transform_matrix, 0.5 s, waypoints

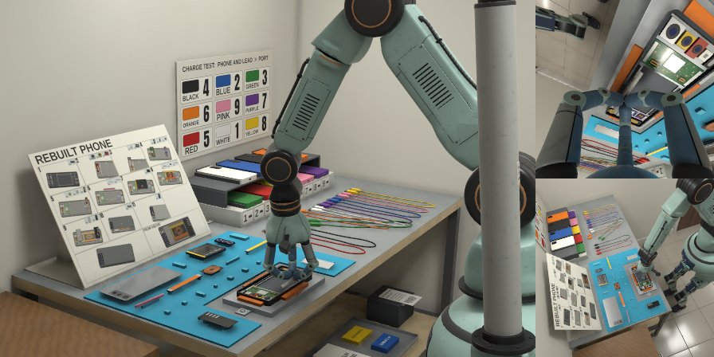R 387 5 30, -4 -15 -99, 100 -4 -3, 3, tips 0 -11 133, 7 5 133, -7 5 133. Base. Camera -320 1192 614, 53 -81 -26, -84 -55 1
matrix: 0.032 0.999 -0.036 0.387 0.987 -0.037 -0.154 0.005 -0.155 -0.030 -0.987 0.030; gripper: 0.003; thumb: 0.000 -0.011 0.133; index: 0.007 0.005 0.133; middle: -0.007 0.005 0.133
base: 0.000 0.000 0.000

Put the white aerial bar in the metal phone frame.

matrix: 0.007 0.996 0.084 0.385 0.984 0.008 -0.175 0.006 -0.175 0.084 -0.981 0.022; gripper: 0.000; thumb: 0.000 -0.008 0.131; index: 0.006 0.003 0.131; middle: -0.005 0.002 0.131
